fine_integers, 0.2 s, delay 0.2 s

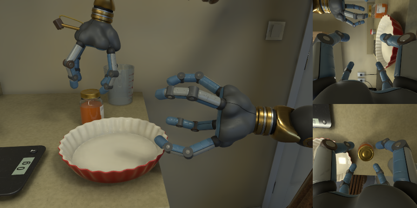R 809 -202 1048, 24 1 -97, -65 -74 -17, 92, tips 0 -55 179, 56 0 179, 0 56 179, -56 0 179. L 608 18 1040, 92 -39 0, -28 -65 -71, 123, tips 0 71 179, 71 0 179, 0 -72 179, -72 0 179. Camera 701 475 1229, -13 -93 -35, -99 13 2
80931,-20193,104787,-28231,10816,-3391,9191,0,-5545,17903,5609,2,17883,2,5607,17882,-5606,2,17881,60821,1765,103987,-17038,11476,-20091,12339,0,7147,17915,7131,1,17881,0,-7151,17876,-7184,3,17856

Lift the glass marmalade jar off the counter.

81121,-20407,101393,-28224,10809,-3407,8081,0,-4843,17802,5036,2,17858,2,5034,17857,-5033,2,17856,60818,1750,103994,-17037,11484,-20082,12363,0,7145,17918,7139,1,17856,0,-7224,17856,-7219,3,17858
